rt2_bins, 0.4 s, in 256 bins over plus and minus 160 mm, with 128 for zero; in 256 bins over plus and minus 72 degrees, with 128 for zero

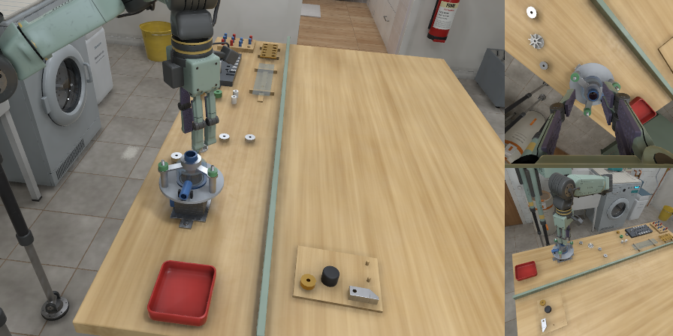R 642 -224 1019, 1 0 -100, 47 -88 0, 45. Camera 617 -852 1413, 17 78 -60, 98 -16 6

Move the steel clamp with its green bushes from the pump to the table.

0 121 118 101 128 128 126 159
